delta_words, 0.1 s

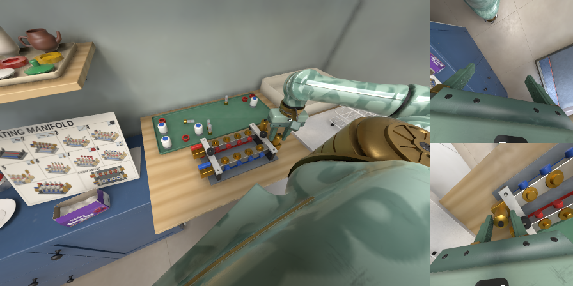R 242 415 378, 1 100 -2, -100 1 -1, 37. L -446 288 -273, -1 100 0, -31 0 -95, 110. Base. Head -42 50. Camera 1411, 0 77 64, 100 0 0

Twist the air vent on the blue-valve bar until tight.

R right 0 tipnear 1 ccw 30 L right 0 B500500500
